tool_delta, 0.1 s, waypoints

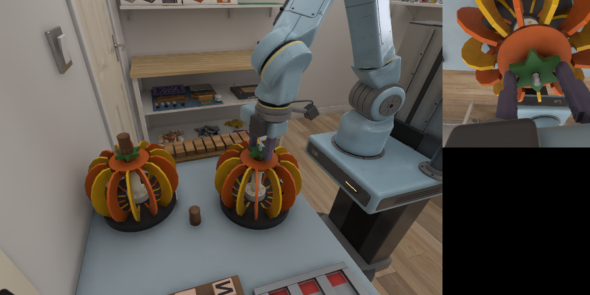R 99 295 415, -1 100 0, -53 0 85, 42. Camera 1311, 0 56 83, 100 -1 0

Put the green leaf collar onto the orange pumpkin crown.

R500500499500499501508
